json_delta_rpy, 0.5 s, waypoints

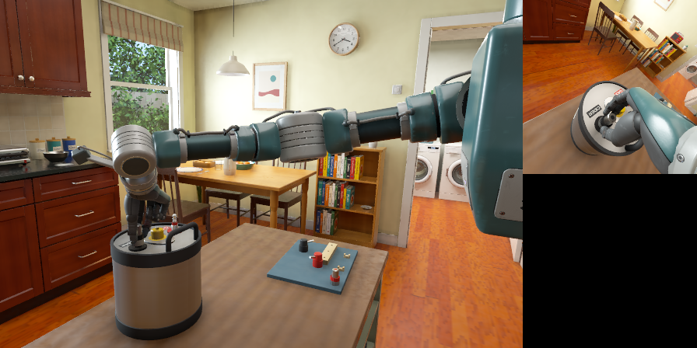R 694 46 1044, 13 7 -99, 44 -90 0, 20, tips 15 28 124, 24 63 126, 6 63 126, -10 42 56, -22 41 51. Base. Camera 146 522 1310, 46 -87 -19, -88 -47 2

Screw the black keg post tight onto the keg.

{"arm": {"position": {"x": 0.0, "y": -1.1, "z": 0.1}, "rotation": {"roll": 0.1, "pitch": 0.3, "yaw": 44.0}, "grip": 0.28, "thumb": {"thumb_x": 0.7, "thumb_y": -3.6, "thumb_z": -0.1}, "index": {"index_x": 0.0, "index_y": 3.3, "index_z": 0.0}, "middle": {"middle_x": 0.0, "middle_y": 2.4, "middle_z": -0.2}, "ring": {"ring_x": -0.1, "ring_y": -0.2, "ring_z": -0.3}, "little": {"little_x": 0.2, "little_y": -0.2, "little_z": 0.4}}}
